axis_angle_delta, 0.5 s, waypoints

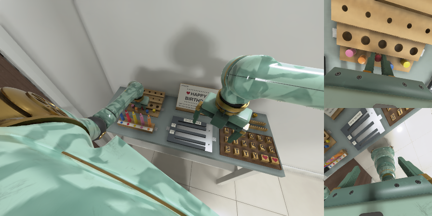R 347 25 1130, 0 0 -100, 0 -100 0, 110. L 437 459 830, 17 6 -98, 35 -94 0, 19. Base. Camera 92 44 1489, 50 36 -79, 59 -81 0

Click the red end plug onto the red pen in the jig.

right position: 0.0 0.0 0.0
left position: -0.7 -0.1 5.2; rotation: -0.89 0.46 0.09 0.3; gripper: 0.0
base: 0.0 0.0 0.0
